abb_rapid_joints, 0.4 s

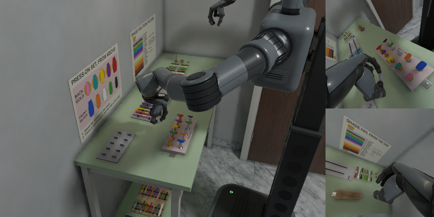R joints 76 132 -78 121 -83 50 -155, 437 -423 353, -1 0 -100, 97 -25 0, 22, tips 17 28 124, 25 66 125, 6 66 124, -13 40 66. L joints 39 79 -59 118 92 -56 -47, 456 247 94, -1 23 -97, -2 97 23, 10, tips 17 -27 108, 26 -64 109, 6 -44 71, -13 -40 63. Torso joints 740. Base. Camera -5 1107 790, 38 -75 -54, -89 -45 0
T_ROB_R: MoveAbsJ [75.7,132.5,-78.3,120.9,-83.3,50.0,-154.7], vmax, fine, tool0;
T_ROB_R: g_MoveTo 21.6;
T_ROB_R: Set_thumb [16.8,27.8,123.6];
T_ROB_R: Set_index [25.2,65.8,124.7];
T_ROB_R: Set_middle [5.6,65.9,124.1];
T_ROB_R: Set_ring [-13.1,40.3,66.3];
T_ROB_L: MoveAbsJ [39.3,78.9,-59.3,118.1,92.5,-56.3,-47.3], vmax, fine, tool0;
T_ROB_L: g_MoveTo 10.5;
T_ROB_L: Set_thumb [16.7,-27.1,107.5];
T_ROB_L: Set_index [25.5,-64.2,109.1];
T_ROB_L: Set_middle [5.6,-44.0,71.2];
T_ROB_L: Set_ring [-13.2,-40.3,63.5];
Set_torso [739.6];
Set_base [0.0,0.0,0.0];

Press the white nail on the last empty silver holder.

T_ROB_R: g_MoveTo 21.9;
T_ROB_R: Set_thumb [17.0,26.9,123.6];
T_ROB_R: Set_index [25.3,65.8,124.7];
T_ROB_R: Set_middle [5.6,66.0,124.0];
T_ROB_R: Set_ring [-13.3,40.3,66.4];
T_ROB_L: MoveAbsJ [39.2,76.8,-58.2,118.4,100.8,-63.7,-70.3], vmax, fine, tool0;
T_ROB_L: g_MoveTo 8.0;
T_ROB_L: Set_thumb [17.0,-28.6,106.8];
T_ROB_L: Set_index [25.6,-62.8,108.7];
T_ROB_L: Set_middle [5.6,-43.9,71.8];
T_ROB_L: Set_ring [-13.1,-40.3,63.4];
Set_base [0.1,0.1,0.0];
